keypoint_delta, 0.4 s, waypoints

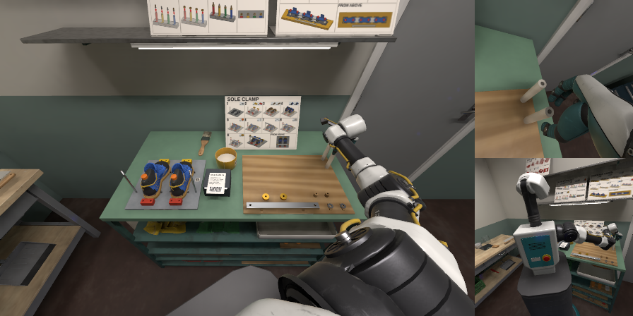R 473 569 623, 0 100 0, 64 0 77, 38, tips 15 20 125, 23 73 125, 7 74 125, -10 40 66, -21 39 59. Base. Head -30 45. Camera 709, 0 71 71, 100 0 0

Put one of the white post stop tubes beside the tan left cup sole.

R498524500499500498505499505t500500500i501500500m500500500r500500499l501500499 B500500500 E501500
